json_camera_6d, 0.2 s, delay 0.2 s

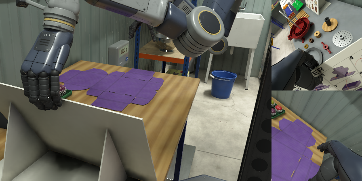R 31 -249 1348, -5 92 38, -93 -19 32, 96, tips 15 -12 123, 21 106 124, 4 106 125, -13 107 122, -28 104 102. L -179 16 584, 3 83 55, 38 -52 77, 17, tips 15 -31 124, 21 -63 125, 4 -63 125, -13 -63 122, -27 -65 109. Base. Camera 1280, 6 -92 -38
{"right": {"position": [0.031, -0.249, 1.348], "rotation": [-0.366, 0.340, -0.866, -0.929, -0.186, 0.319], "gripper": 0.096, "thumb": [0.015, -0.012, 0.123], "index": [0.021, 0.106, 0.124], "middle": [0.004, 0.106, 0.125], "ring": [-0.013, 0.107, 0.122], "little": [-0.028, 0.104, 0.102]}, "left": {"position": [-0.179, 0.016, 0.584], "rotation": [-0.926, -0.187, 0.327, 0.376, -0.522, 0.765], "gripper": 0.017, "thumb": [0.015, -0.031, 0.124], "index": [0.021, -0.063, 0.125], "middle": [0.004, -0.063, 0.125], "ring": [-0.013, -0.063, 0.122], "little": [-0.027, -0.065, 0.109]}, "base": [0.000, 0.000, 0.000]}

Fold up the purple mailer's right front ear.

{"right": {"position": [0.031, -0.249, 1.348], "rotation": [-0.366, 0.339, -0.867, -0.929, -0.188, 0.319], "gripper": 0.096, "thumb": [0.015, -0.012, 0.123], "index": [0.021, 0.106, 0.124], "middle": [0.004, 0.106, 0.125], "ring": [-0.013, 0.107, 0.122], "little": [-0.028, 0.104, 0.102]}, "left": {"position": [-0.178, 0.000, 0.577], "rotation": [-0.926, -0.188, 0.327, 0.376, -0.523, 0.765], "gripper": 0.029, "thumb": [0.015, -0.025, 0.124], "index": [0.021, -0.069, 0.125], "middle": [0.004, -0.069, 0.125], "ring": [-0.013, -0.070, 0.122], "little": [-0.027, -0.072, 0.109]}, "base": [0.000, 0.000, 0.000]}
